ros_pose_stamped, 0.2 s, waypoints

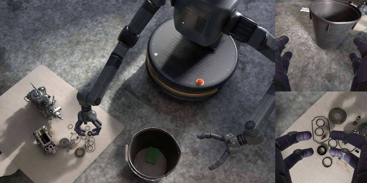R 809 -211 61, 44 38 -81, 64 -76 0, 37, tips 22 -28 156, 22 28 156, -22 28 156, -22 -28 156. L 540 421 266, 69 -57 -45, -61 -79 6, 151, tips 22 88 176, 22 -88 176, -22 -88 176, -22 88 176. Camera 1159 363 1823, -39 -26 -88, -60 80 3
right_pose: {position: {x: 0.8086, y: -0.2106, z: 0.0609}, orientation: {x: -0.894, y: -0.326, z: -0.287, w: 0.107}}
right_gripper: {position: 0.0368}
right_thumb: {thumb_x: 0.0221, thumb_y: -0.0284, thumb_z: 0.1560}
right_index: {index_x: 0.0221, index_y: 0.0276, index_z: 0.1558}
right_middle: {middle_x: -0.0221, middle_y: 0.0281, middle_z: 0.1558}
right_ring: {ring_x: -0.0221, ring_y: -0.0279, ring_z: 0.1558}
left_pose: {position: {x: 0.5402, y: 0.4206, z: 0.2658}, orientation: {x: 0.813, y: -0.258, z: 0.485, w: 0.194}}
left_gripper: {position: 0.1513}
left_thumb: {thumb_x: 0.0221, thumb_y: 0.0876, thumb_z: 0.1759}
left_index: {index_x: 0.0221, index_y: -0.0877, index_z: 0.1759}
left_middle: {middle_x: -0.0221, middle_y: -0.0877, middle_z: 0.1759}
left_ring: {ring_x: -0.0221, ring_y: 0.0877, ring_z: 0.1759}

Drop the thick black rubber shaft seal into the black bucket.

right_pose: {position: {x: 0.8087, y: -0.2102, z: 0.0611}, orientation: {x: -0.895, y: -0.326, z: -0.286, w: 0.105}}
right_gripper: {position: 0.0369}
right_thumb: {thumb_x: 0.0221, thumb_y: -0.0282, thumb_z: 0.1560}
right_index: {index_x: 0.0221, index_y: 0.0279, index_z: 0.1559}
right_middle: {middle_x: -0.0221, middle_y: 0.0285, middle_z: 0.1558}
right_ring: {ring_x: -0.0221, ring_y: -0.0276, ring_z: 0.1558}
